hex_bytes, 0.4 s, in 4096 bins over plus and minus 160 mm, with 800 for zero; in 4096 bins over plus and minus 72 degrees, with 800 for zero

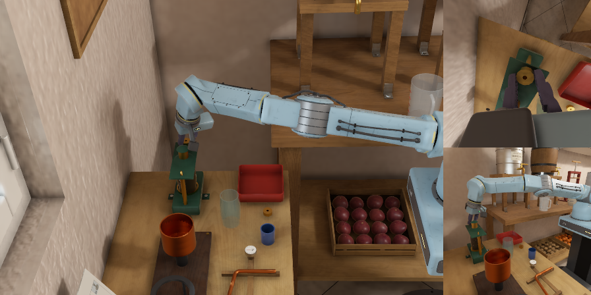R -176 1055 1358, -25 95 17, 88 15 46, 26. Camera 1224, -4 62 78, 100 6 0

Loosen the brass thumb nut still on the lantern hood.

7998237FA85D77F3A5C44
